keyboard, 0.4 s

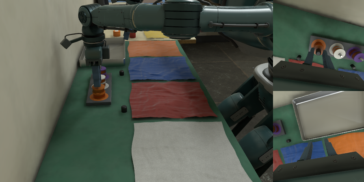R -50 336 1217, -25 97 -1, -5 0 100, 40. L -131 378 833, 1 100 0, -5 0 100, 28. Base. Camera 449, -1 45 89, 100 1 0

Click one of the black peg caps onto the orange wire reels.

L> r2 x28
